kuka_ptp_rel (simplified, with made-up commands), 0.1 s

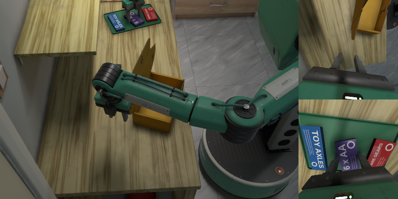R joints 83 57 -102 75 -89 71 -104, 648 -481 21, 0 0 -100, -84 -54 0, 60. L joints 91 35 -88 63 97 -93 -84, 734 286 197, -7 -11 -99, -92 39 2, 40. Torso joints 604. Base. Camera 686 908 1048, -6 -63 -78, -100 8 0

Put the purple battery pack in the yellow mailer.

R: PTP_REL {A1 1.66, A2 0.73, A3 0.44, A4 1.83, A5 -0.08, A6 1.92, A7 1.51}
R: GRIP(59.3)
L: PTP_REL {A1 0.00, A2 0.11, A3 0.01, A4 0.16, A5 0.01, A6 0.03, A7 0.05}
